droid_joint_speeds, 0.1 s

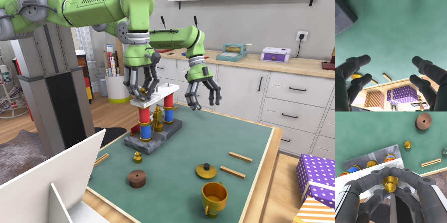R joints -15 5 90 1 41 -120 162, 554 -72 203, 0 0 -100, -28 -96 0, 0, tips 19 -7 145, 18 5 145, -18 8 147, -18 -3 145. L joints 1 6 55 33 37 -86 -96, 670 151 113, 38 -20 -90, 48 88 0, 68, tips 18 42 146, 18 -42 146, -18 -42 147, -18 42 146. Torso joints 819. Base. Camera 935 -496 424, -50 74 -45, 83 56 -1

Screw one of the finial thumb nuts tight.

[0.00, -0.06, -0.16, 0.31, 0.08, -0.13, -1.15, 0.95, -0.001, -0.071, 0.011, 0.000, 0.090, 0.020, 0.000, 0.100, 0.020, 0.000, -0.100, 0.020, 0.00, 0.00, 0.01, -0.05, -0.02, 0.05, -0.03, 0.46, 0.000, 0.000, 0.000, 0.000, 0.000, 0.000, 0.000, 0.000, 0.000, 0.000, 0.000, 0.000, 0.012, 0.000, 0.000, 0.00]
